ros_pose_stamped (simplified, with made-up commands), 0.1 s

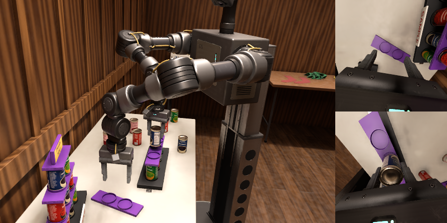R 353 -4 184, 0 -1 -100, 79 -61 1, 51. L 579 240 152, 0 0 -100, 90 -43 0, 76. Base. Camera 726 1064 750, -34 -86 -37, -94 35 6
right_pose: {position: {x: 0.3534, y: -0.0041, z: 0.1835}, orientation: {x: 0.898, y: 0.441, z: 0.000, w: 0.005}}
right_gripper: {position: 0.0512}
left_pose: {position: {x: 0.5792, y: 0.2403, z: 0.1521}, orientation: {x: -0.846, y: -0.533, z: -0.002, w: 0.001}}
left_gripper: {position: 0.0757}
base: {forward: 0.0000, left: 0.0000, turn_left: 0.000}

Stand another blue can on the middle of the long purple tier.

right_pose: {position: {x: 0.3534, y: -0.0043, z: 0.1817}, orientation: {x: 0.898, y: 0.441, z: 0.001, w: 0.003}}
right_gripper: {position: 0.0413}
left_pose: {position: {x: 0.5791, y: 0.2397, z: 0.1519}, orientation: {x: -0.846, y: -0.533, z: -0.002, w: 0.001}}
